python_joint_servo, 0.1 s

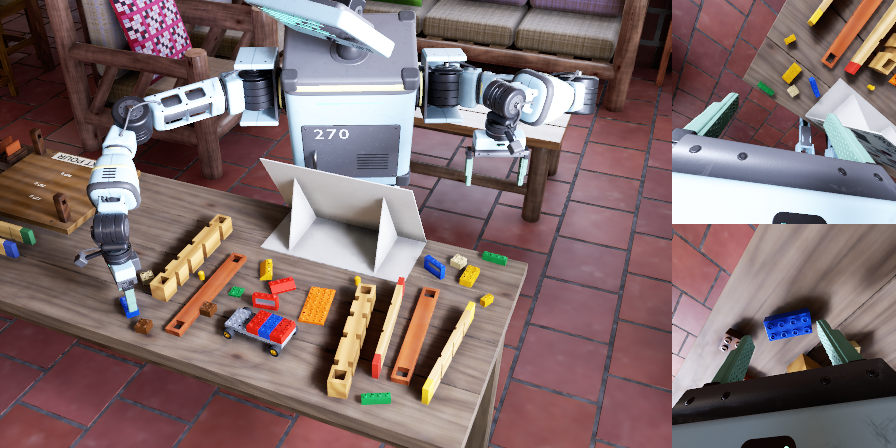R joints 113 67 -118 74 97 -65 -114, 486 -555 51, -1 -2 -100, -87 -50 1, 82. L joints 125 71 -81 123 105 -105 54, 380 337 313, 0 0 -100, 0 -100 0, 110. Torso joints 443. Base. Camera 1851 13 1244, -81 -3 -58, -2 100 -2
right.servo_j([1.977, 1.168, -2.053, 1.295, 1.695, -1.133, -1.991])
right.gripper.move(0.082)
left.servo_j([2.182, 1.246, -1.413, 2.143, 1.837, -1.834, 0.939])
left.gripper.move(0.110)
torso.move(0.443)
base.move(0.000, 0.000, 0.000)

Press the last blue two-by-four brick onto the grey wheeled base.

right.servo_j([1.977, 1.167, -2.052, 1.293, 1.696, -1.133, -1.992])
